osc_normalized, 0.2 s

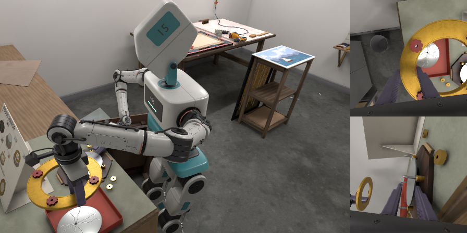R 404 -119 59, 78 61 -9, -7 -6 -100, 33. L 535 345 310, 0 0 -100, 25 -97 0, 43. Base. Camera 533 903 969, -41 -72 -56, -89 45 7

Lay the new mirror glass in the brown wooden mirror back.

[-0.069, -0.056, 0.001, 0.000, 0.000, 0.000, 0.48, 0.000, 0.000, 0.000, 0.000, 0.000, 0.000, 0.49, 0.000, 0.000, 0.000]
